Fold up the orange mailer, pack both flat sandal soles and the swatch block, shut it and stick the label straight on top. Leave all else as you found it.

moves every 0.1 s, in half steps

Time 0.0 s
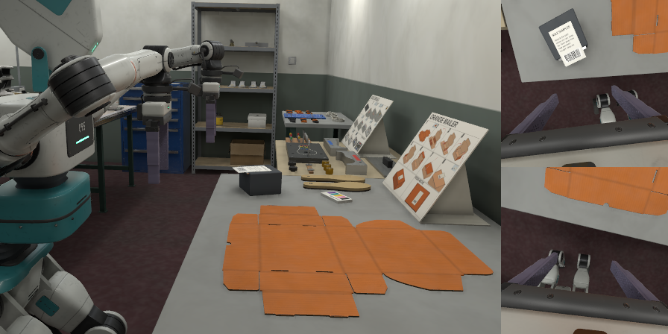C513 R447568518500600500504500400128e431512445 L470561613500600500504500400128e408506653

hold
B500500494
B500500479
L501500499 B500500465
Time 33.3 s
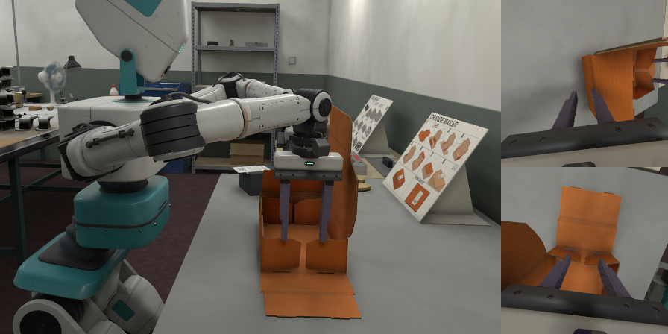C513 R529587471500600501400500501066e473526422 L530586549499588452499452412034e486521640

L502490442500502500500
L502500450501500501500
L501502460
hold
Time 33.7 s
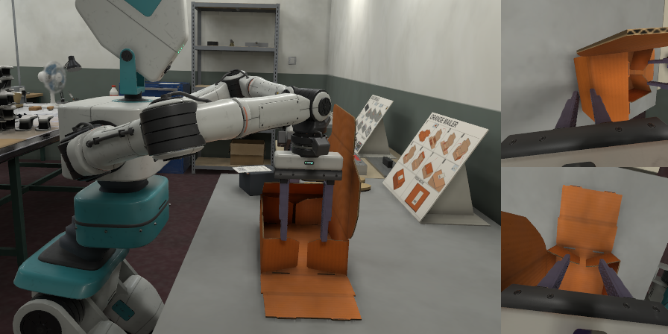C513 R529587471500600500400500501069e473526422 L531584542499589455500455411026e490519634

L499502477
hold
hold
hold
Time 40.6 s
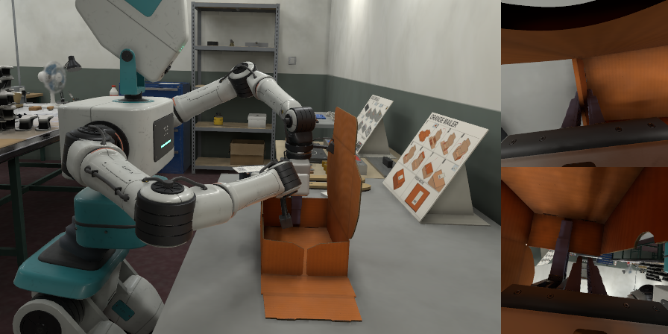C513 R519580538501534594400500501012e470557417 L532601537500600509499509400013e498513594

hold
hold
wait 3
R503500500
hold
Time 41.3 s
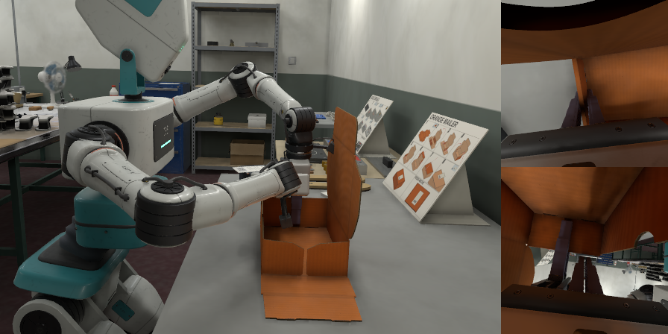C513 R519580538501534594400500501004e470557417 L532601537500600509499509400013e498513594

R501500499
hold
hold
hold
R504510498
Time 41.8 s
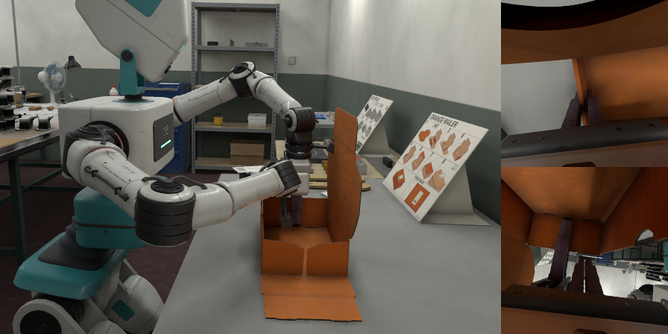C513 R519580538501534594400500501004e470557417 L532601537500600509499509400013e498513594

R503520497
R501522496
R503522494500502500500
R503532494
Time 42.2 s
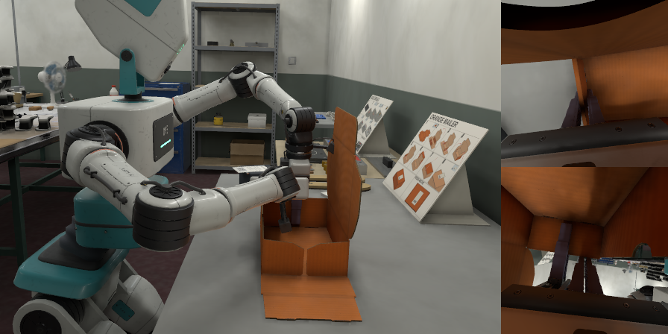C513 R519582538502532595400501502004e469559416 L532601537500600509499509400013e498513594

R502544491
R502554491 L497528500
R502564489 L497532500
L497536500
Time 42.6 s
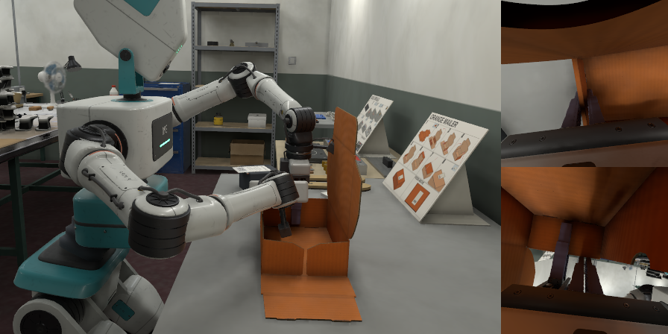C513 R519582538503528596400502502004e468562416 L532601537501600509499509400013e498514594

R504566490 L497540500
hold
R502558491
R500522497 L497526500
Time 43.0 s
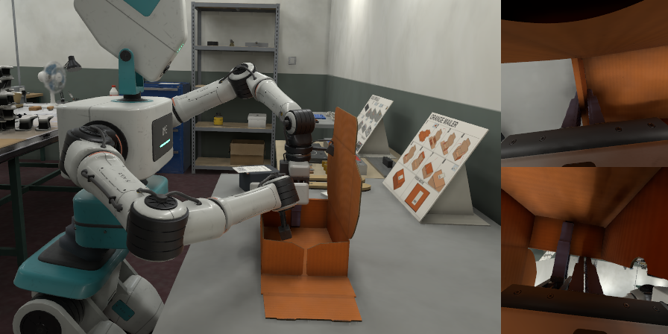C513 R519583536503529596400502503004e468562416 L532603537501600508499508400013e498514595

R499488504 L497522500
R502470510 L497520500
L497520500
hold
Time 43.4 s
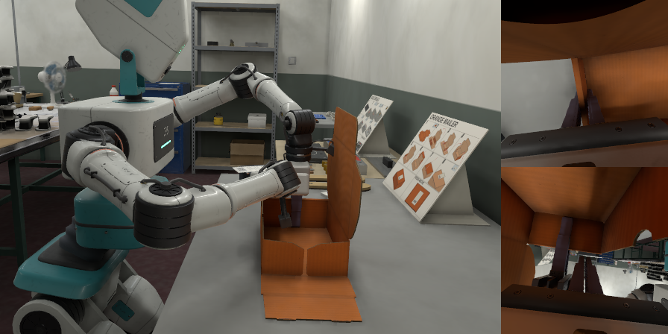C513 R519580538502534594400500502004e469558416 L532603537501600508499508400013e498514595

hold
R507488466487492494500e498470496 L496518502
R512474433475486486500e494446489
R513478417469484483500e491450489 L496516502
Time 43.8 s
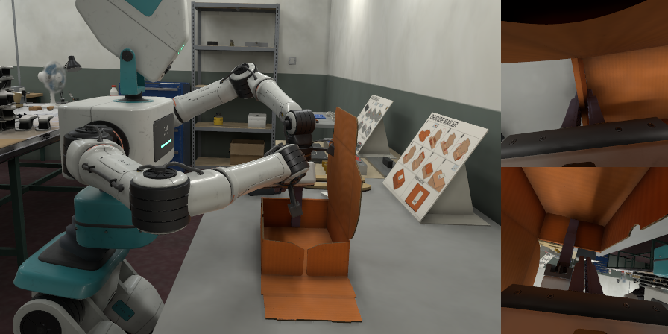C513 R520576528499545589400507495004e469551415 L532603537501600508499508400013e498514595

R510490415468484484500
R509494410469484483500 L497514503
R507502409471482484500
R507504409471482484500
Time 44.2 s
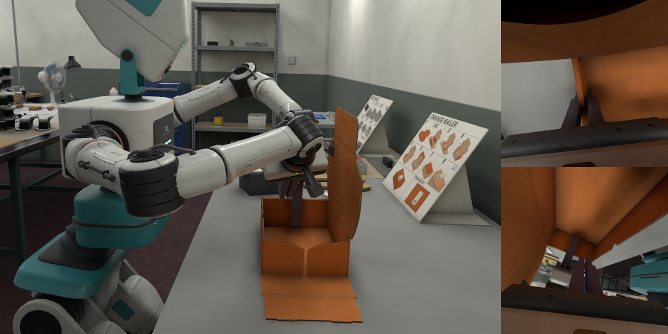C513 R522575508495565576404517479004e466545413 L532603537501600508499508400013e498514595

R507502409469484483500
R508500408469484483500e488470495
R508502408468482484500
R508502408468482484500
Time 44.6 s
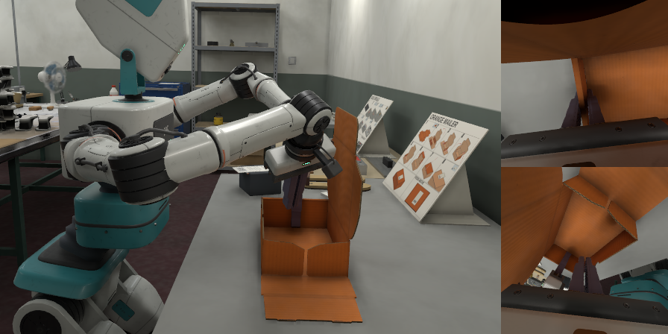C513 R524574488496581558410523462004e464539412 L532603537501600508499508400013e498514595

R510502409469484483500
R509504410471482484500
R509510413474478487500
R509514419480472490500
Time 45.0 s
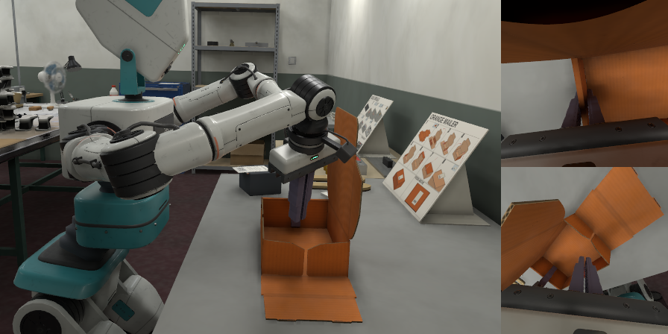C513 R526575468499591541421524444004e461537411 L532603537501600508499508400013e498514595

R508518423483468492500
R508522426484466494500e501498501
R508524426484466494500e501494501
R509522425483466492500
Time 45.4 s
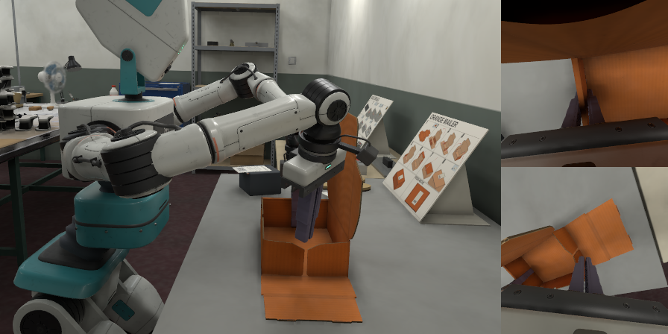C513 R527580451495596529439520423004e461536411 L532603537501600508499508400013e498514595

R509524427483466492500
R508528429484466494500
R508532432484466494500
R507538436484466494500
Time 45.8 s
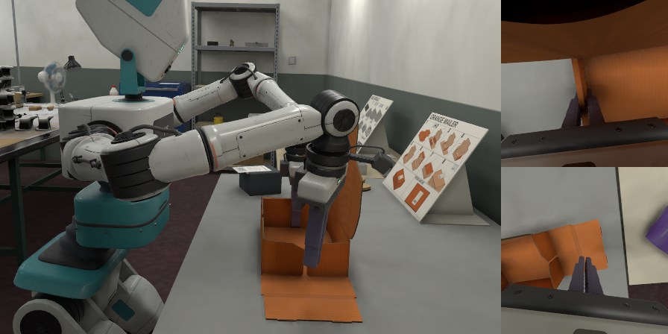C513 R529586436495599516463513408004e461538410 L532603537501600508499508400013e498514595

R504546442483466492500
R503554446483466492500
R502556450484466494500
R501554455487468494500
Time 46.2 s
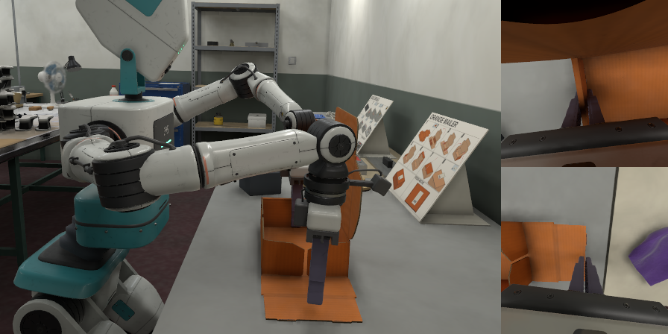C513 R529597424498600503488502401004e458541408 L532603537501600508499508400013e498514595

R501548463488474495500
R500528479493484496500
hold
R503502500
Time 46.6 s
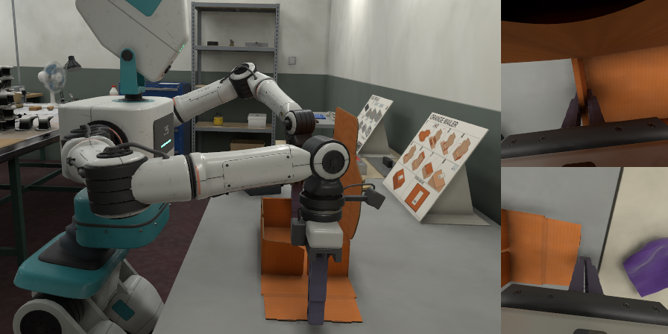C513 R529602420500600498499498400004e456543407 L532603537501600508499508400013e498514595

R503502500
hold
R503512503
R504522504
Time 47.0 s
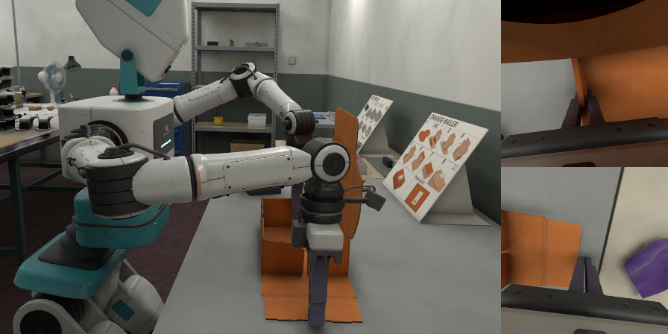C513 R530604421501600498498498400004e456543407 L532603537501600508499508400013e498514595

R505518510
R503508514
R502508510
R500510508501500501500
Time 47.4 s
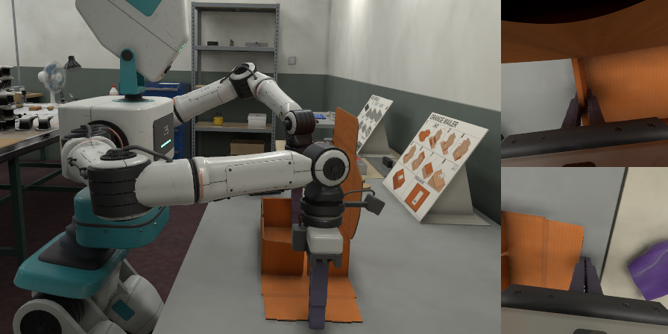C513 R530605422501600498498498400003e457544407 L532603537501600508499508400013e498514595

R502500510511500502500
R502486513521500500500
R502458518531500499500
R503438530538498500500
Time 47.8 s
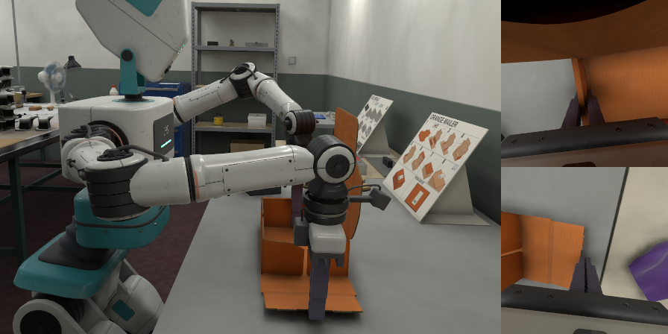C513 R530599423500599514497514401002e456544407 L532603537501600508499508400013e498514595

R504436552541498500500e503488503
R503444571540500498500e501488501
R504470555525500499500 L496514502
R503498524
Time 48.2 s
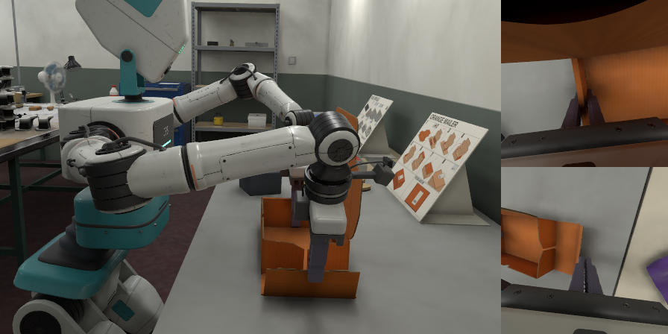C513 R530589433500594535498535406003e456541407 L532603537501600508499508400013e498514595

R503506508
hold
R502508510
R502504545503500500500
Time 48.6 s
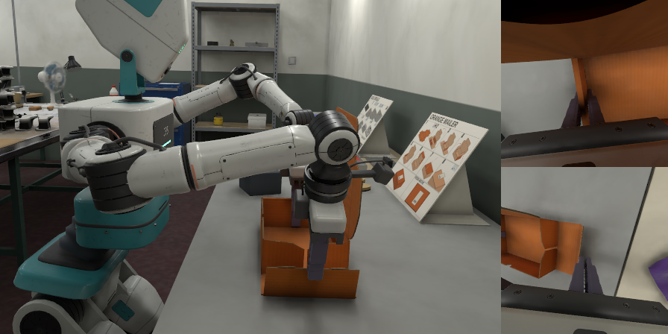C513 R530588435501593536498536407003e456541407 L532603537501600508499508400013e498514595

R502500578506500500500
R500516527
R499526448
R498558436496500502500
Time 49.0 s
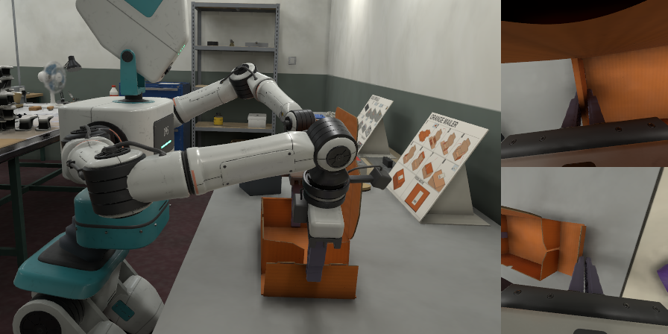C513 R530592435501593537497537407004e456543407 L532603537501600508499508400013e498514595

R499586472489500501500
R500570508484500499500
R502534534483500501500
R502524554479498502500
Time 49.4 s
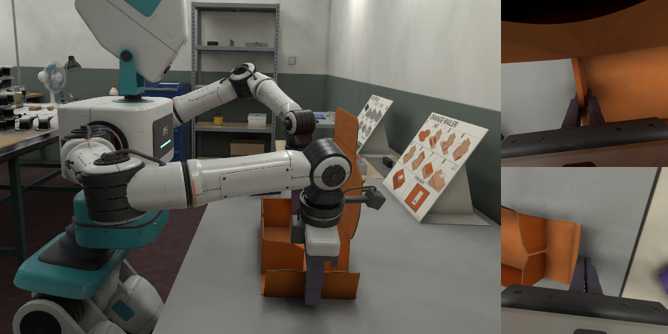C513 R529603437500597526498526403004e455545406 L532603537501600508499508400013e498514595

R503528559479498502500
R503492538501500499500
R503472530527500500500
R505458537540500498500e493494496
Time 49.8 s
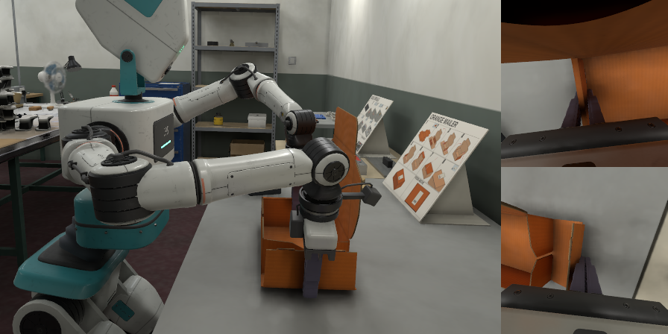C513 R530601443500595530497530405001e457545407 L532603537501600509499509400014e498514595

R505450548542500498517
R504446555532498497500
R504454555520498499533
R503456538
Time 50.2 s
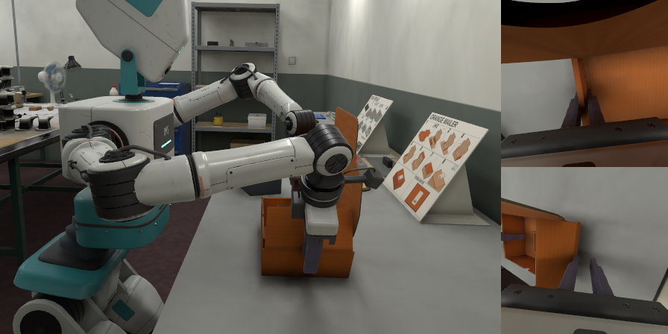C513 R530590453500588547498547412034e457544407 L532603537501600508499508400013e498514595

R503460532
R502468542
R502478554503500500496
R502492554500500500500
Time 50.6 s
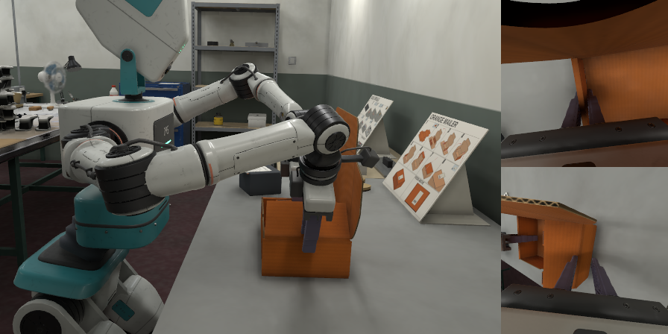C513 R530584463501588548498548412034e459542409 L532603537500600508499508400013e498514595

R502502548
R501504531499500501500
hold
hold
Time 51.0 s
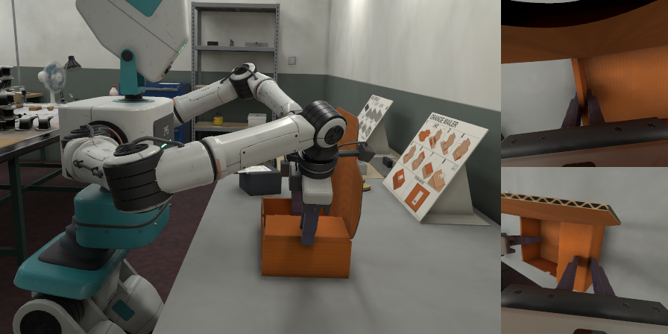C513 R530584468501588547498547412030e462542410 L532603537501600508499508400013e498514595

hold
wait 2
R503526503486500501500
R504548504469500501500
R504558501462500500500
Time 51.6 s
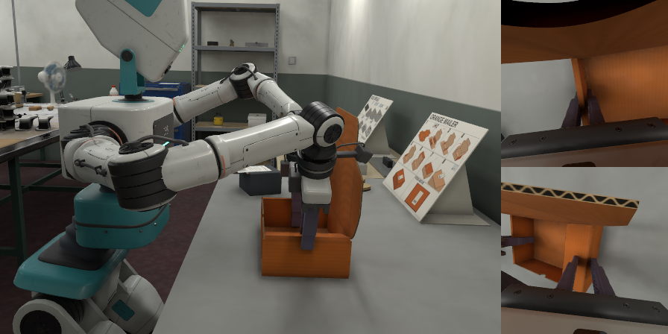C513 R531588469501593537498537407031e464541412 L532603537500600508499508400013e498514595

R501564499460500502496e531492523
R500560497462500503500e531486525
R500546494462500503483e535490530
R501526490463500502500e533486530
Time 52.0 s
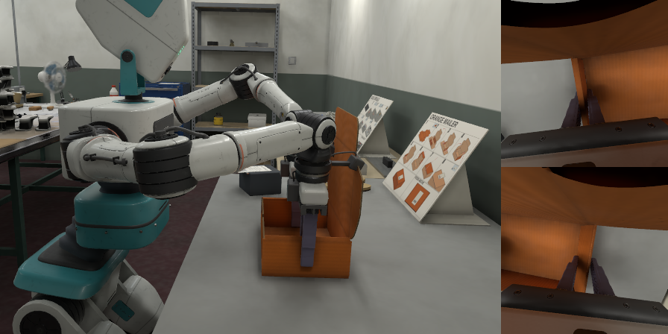C513 R531598468500600507498507400023e471538418 L532603537500600508499508400013e498514595

R500514492469500501490e528484528
R499510489477500501491
R499506489485500502491
R500502492489500501492
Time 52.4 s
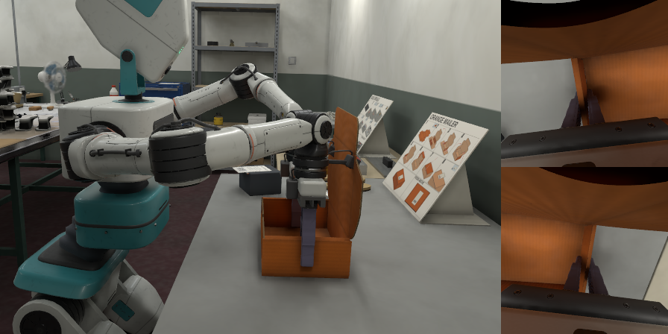C513 R531598466500600491498491400015e475536422 L532603537500600508499508400013e498514595

R500500494493500502493
R500500497494502500493
hold
hold
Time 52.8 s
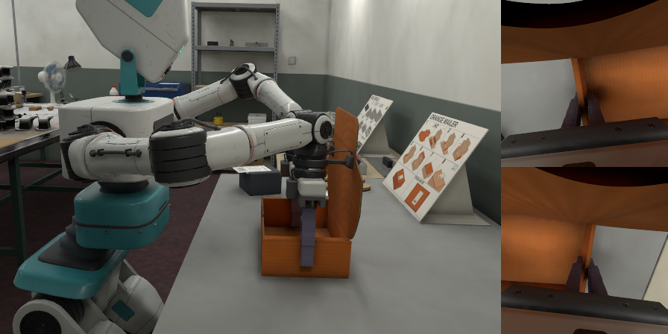C513 R531598466500600491498491400013e475536422 L532603537500600508499508400013e498514595

hold
hold
R500506497 L496508502
R501512499 L496504502509500502518
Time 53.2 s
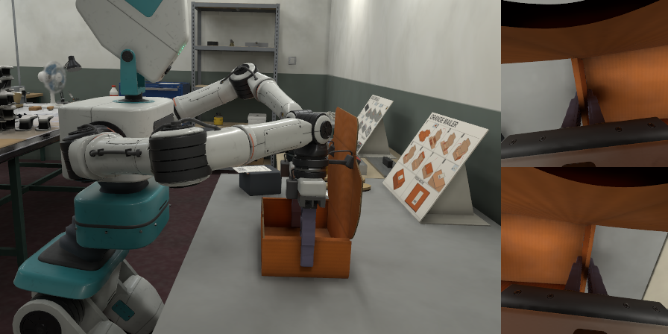C513 R531598466500600491498491400013e475536422 L532603537500600508499508400013e498514595

R501520499
R500524497
R500526497
L496498502
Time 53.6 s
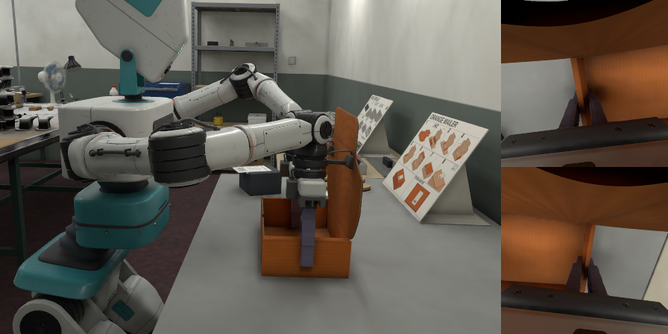C513 R531598466500600491498491400012e475536421 L531603537500600509499509400030e498514594

L499466501
L501432499e483466489
L502414491
L498412485501498501500
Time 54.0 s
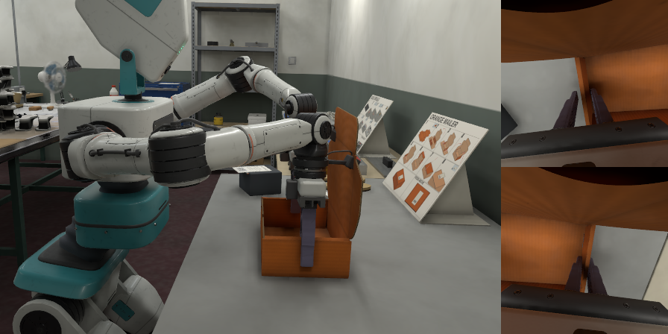C513 R531598466500600491498491400012e475536422 L531590536500599512499512401031e495509592

L493440478493488507500
L492474473485478513496
L493494469482474516500
L491496465481472518494
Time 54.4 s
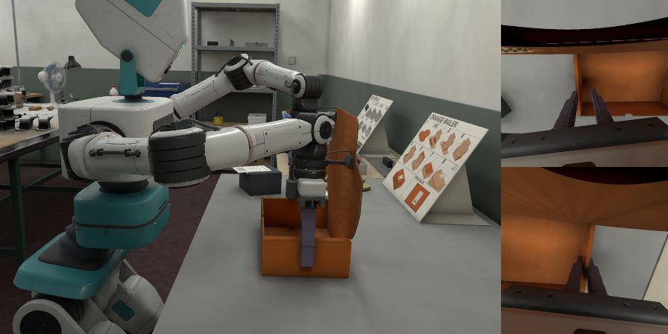C513 R531598466500600491498491400012e475536421 L529581531491600502512503401027e495508592

L490498461481472518500
L491500459482474516500
L490500458482474516500
L490500458482472516496e506510508
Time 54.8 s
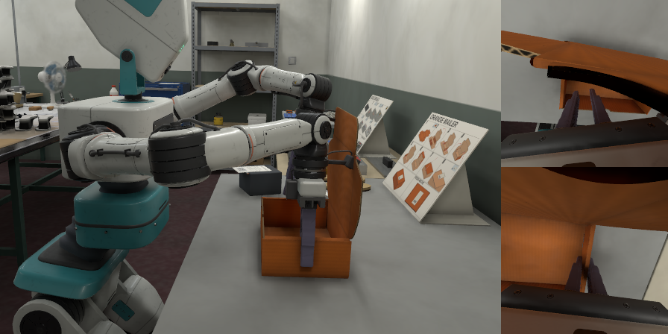C513 R531598466500600491498491400012e475536421 L526580522479597485533492406025e497513593

L492500458481472515500
L492500458481472515500
L492500458481474518500
L492498458481474518496
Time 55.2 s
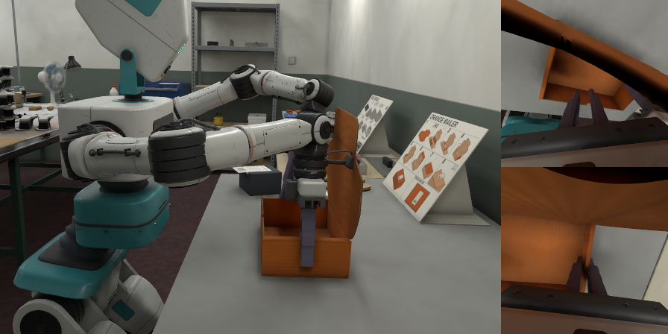C513 R531598466500600491498491400012e475536421 L524580512473590467553485417021e499516596

L492498458481472515500
L492498458481472515500
L492498458482474516500
L495496458482474516496e502510518
